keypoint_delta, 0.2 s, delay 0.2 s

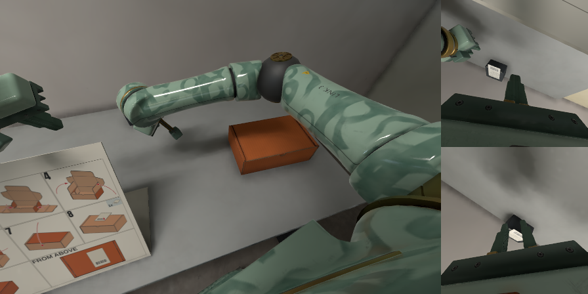R -205 380 427, -19 75 63, -43 52 -74, 26. L -352 249 266, -3 87 50, -91 18 -38, 0. Base. Camera 500, 0 77 63, 100 0 0

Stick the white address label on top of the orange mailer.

R500519503462456520477472526 L500500500 B500500500
